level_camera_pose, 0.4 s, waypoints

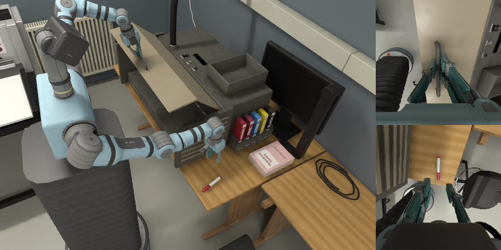R 181 1127 864, 10 99 10, 67 0 -74, 36. L -212 918 1351, 23 96 14, 84 -27 47, 9. Camera 2112, 4 73 68, 100 -5 0
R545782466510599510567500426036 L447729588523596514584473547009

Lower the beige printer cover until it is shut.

R545782466510599509567500426036 L440752584520597511585477548000
